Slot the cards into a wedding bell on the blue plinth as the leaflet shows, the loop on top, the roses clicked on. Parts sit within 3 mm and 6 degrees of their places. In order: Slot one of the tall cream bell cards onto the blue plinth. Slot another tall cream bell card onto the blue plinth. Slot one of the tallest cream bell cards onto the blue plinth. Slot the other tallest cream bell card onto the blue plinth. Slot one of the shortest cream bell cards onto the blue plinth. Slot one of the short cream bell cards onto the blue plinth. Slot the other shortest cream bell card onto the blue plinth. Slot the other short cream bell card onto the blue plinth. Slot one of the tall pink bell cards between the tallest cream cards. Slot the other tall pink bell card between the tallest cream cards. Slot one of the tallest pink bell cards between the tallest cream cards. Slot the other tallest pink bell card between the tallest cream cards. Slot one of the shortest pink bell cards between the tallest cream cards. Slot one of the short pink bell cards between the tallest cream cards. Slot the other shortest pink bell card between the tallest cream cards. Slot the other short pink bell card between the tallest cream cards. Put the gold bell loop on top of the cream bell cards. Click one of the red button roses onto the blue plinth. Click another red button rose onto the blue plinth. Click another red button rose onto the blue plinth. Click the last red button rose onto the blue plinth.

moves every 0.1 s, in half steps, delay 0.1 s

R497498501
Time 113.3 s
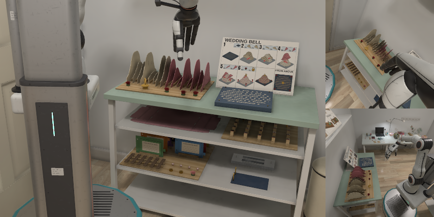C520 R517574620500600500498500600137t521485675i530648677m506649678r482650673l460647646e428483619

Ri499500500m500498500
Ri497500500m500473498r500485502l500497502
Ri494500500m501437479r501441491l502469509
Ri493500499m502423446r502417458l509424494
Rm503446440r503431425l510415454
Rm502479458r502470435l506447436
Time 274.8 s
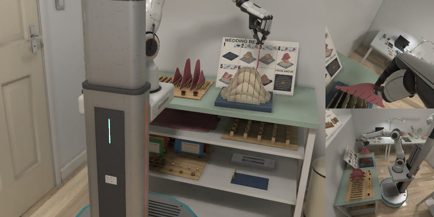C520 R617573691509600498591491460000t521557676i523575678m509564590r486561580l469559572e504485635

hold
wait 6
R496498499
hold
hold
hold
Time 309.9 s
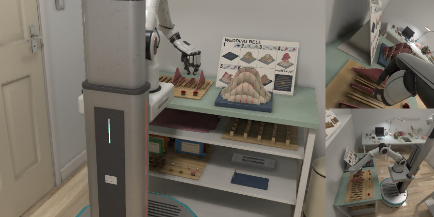C520 R542630754508600497590491457001t521550676i523583678m509562605r486557594l470555585e490512681

hold
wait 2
R503498499
hold
hold
R501498498
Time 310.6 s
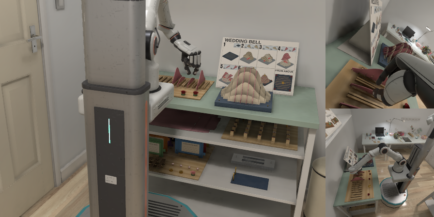C520 R542630755508600497590491457001t521550676i523583678m509562605r486557594l470555585e490512681

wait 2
R499514497
R499530497502502501500
R499534497
R501524498
R501520498
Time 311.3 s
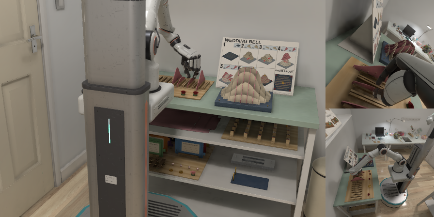C520 R542636755508600498589492456001t521550676i523583678m509562605r486557594l470555585e490515683

R499518497
R499510497
hold
R501498498
Rt500503500i500498500
Rt500505500i500496500
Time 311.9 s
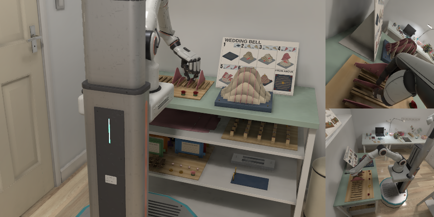C520 R542639755508600498589492456001t521550676i523583678m509562605r486557594l470555585e491516684

Ri500495500
Rt500504500i500495500
Rt500504500i501495500
Rt500504500i501495500
Rt500501499i500498499
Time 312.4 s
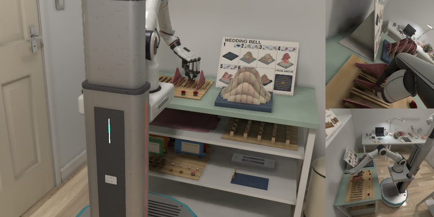C520 R542639755508600498589492456000t521556677i523577679m509562605r486557594l470555585e491516684

Rt501505498i501493497m500500498r500500498l501501498
Rt501510496i502489495m500499495r500500496l501501496
Rt501512496i502488496r500500496
R501496498i502489496m500500495r500500496l501501496
R501480498m500500495r500500496l501501496
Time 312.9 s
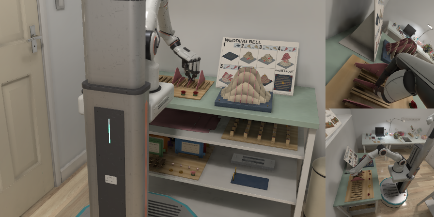C520 R542639755508600498589492456000t521557676i524575678m509561601r486558590l470556581e491516684

R501464498r500501496
R501460498m500500496r500501496l500501497
R499466497m500500496r499501496l500501497
R500478500
Rm500501496r499501496l500501497
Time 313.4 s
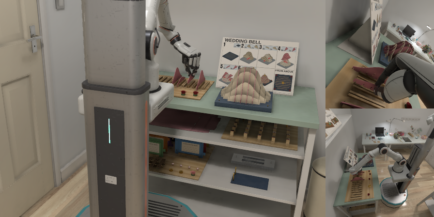C520 R542631755508600498589492456000t521557676i524575678m509561593r486558583l470558575e490512681

R501500498
hold
Rt502511496m500502498r500502499l500501499
hold
R501482498
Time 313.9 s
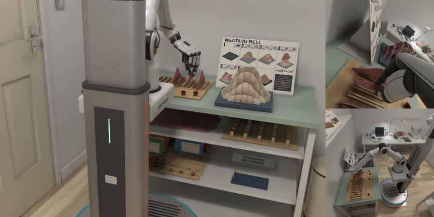C520 R542631755508600498589492456000t522557676i524575678m509564589r486560580l469559572e490512681

R501452496
R510426485
R523414468499500497500
R539428449
R557456426498500495500
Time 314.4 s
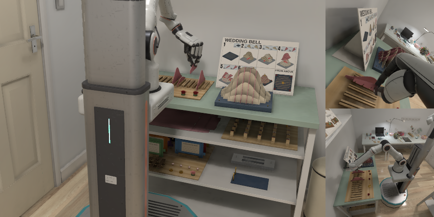C520 R547613748509600498589491456000t522557676i524575678m509564589r486561580l469560572e490502671

R567484410496500494500
R571500407495500491500
R571506407496500488500
R568510409495498485500
R564508413494498483500
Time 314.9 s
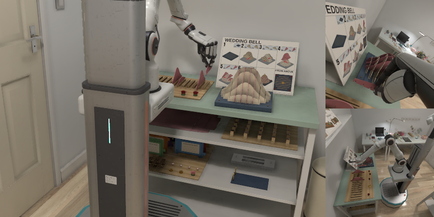C520 R564612727516599496589484457000t522557676i524575678m509564589r486561580l469560572e494495661

R559508422493500480500
R547508435492500482500
R539510444493500484500
R533514453494500487500
R527518463496498488500
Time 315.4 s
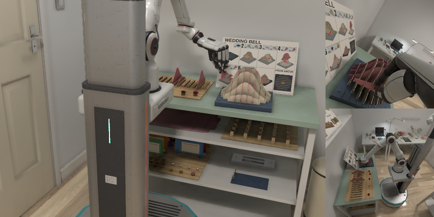C520 R579615708529595491586469460000t522557676i524575678m509564589r486561580l469560572e498492655

R520518471497500490500
R511516483
R504514491499500497500
R502510494
R501506496
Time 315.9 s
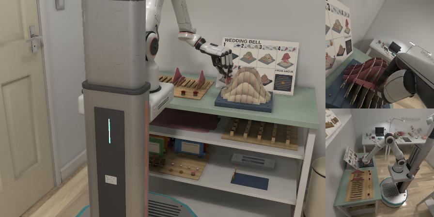C520 R583619703534593489585464461000t522557676i524575678m509564589r486561580l469560572e500494657

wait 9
R498498499
hold
hold
hold
R499506497
R497514497
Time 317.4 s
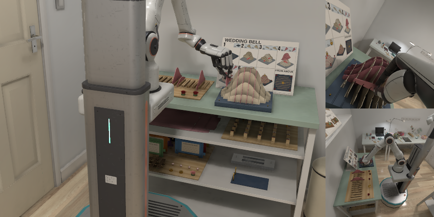C520 R583620703535593489585464461000t522557676i524575678m509564589r486561580l469560572e501494658

R497518497501500503500
R499516497
R499516497501500503500
R499516497
R499514497
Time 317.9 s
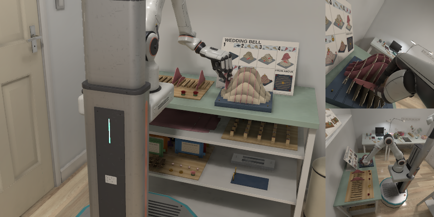C520 R583625703533594490585466461000t522557676i524575678m509564589r486561580l469560572e502496659

R501514498
R498520499
R498526499
R501522498498500495500
R503514497497500490500
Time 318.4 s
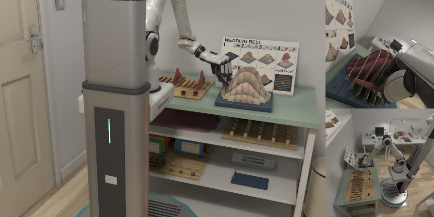C520 R583631703533594490585465461000t522557676i524575678m509564589r486561580l469560572e504500664

R501512498498500489500
R501514498496500488500
R501516498
R501516496500500496500
R501510496
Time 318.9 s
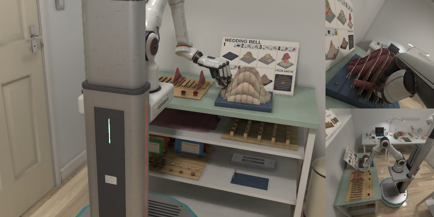C520 R583634703541590487582458462000t521557676i524575678m509564589r486561580l469560572e504504668

hold
hold
Rt502508498i501492497
Rt501503499i501497499
Rt500499500i500501500
Rt500499500i500501500
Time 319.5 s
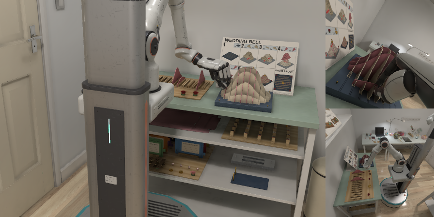C520 R583635703542590487582457462000t521556676i524575678m509564589r486561580l469560572e504505669

Rt500498500i499501500
R501498498t500498500i499502500
Ri500502500
hold
R499496497t501499500
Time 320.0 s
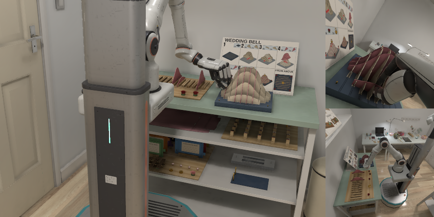C520 R584635703542590487582457462000t521553676i523578678m509564589r486561580l469560572e505505669

R496480499
R493464502t500499500i499502500
R485458511499500502500t500499500i499504500m500500503r500498506l500500503
R473460526500500504500t500498500i499504500m500498510r500498505l501497507
R455468543503502510500m500499507r500496506l502495506
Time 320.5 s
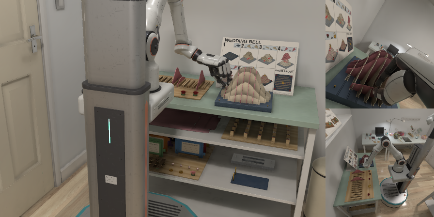C520 R581628704541590487582457462000t521552676i523581678m509564591r486559583l468559574e501500666

R441474556503502514500m499499509r500499507l501498506
R433476568504502517500t500499501i500501500m499501505r500499506l500501504
R426478574506502517500m500500503r500501505l500501504
R423480575506500517500m500500503r500500503
R423482575506500517500r500500502
